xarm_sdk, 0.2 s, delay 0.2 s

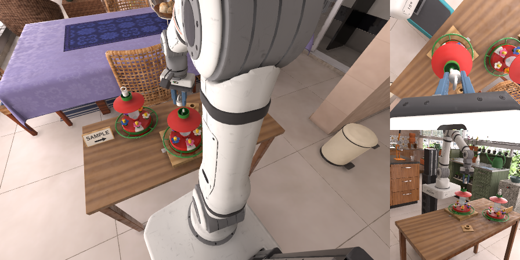R 440 -90 293, 1 1 -100, 72 70 1, 25. Base. Head -31 52. Camera -12 111 740, 53 -32 -79, -51 -86 0
arm.set_servo_cartesian([440.1, -90.3, 293.4, 179.3, 0.2, 134.2])
arm.set_gripper_position(197)
base.move(0.0, 0.0, 0.0)
head.move(-30.9, 51.9)

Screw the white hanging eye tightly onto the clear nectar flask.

arm.set_servo_cartesian([437.4, -102.2, 298.4, 179.4, 0.0, 136.2])
arm.set_gripper_position(0)
base.move(0.2, 0.0, 0.0)
head.move(-30.8, 52.0)
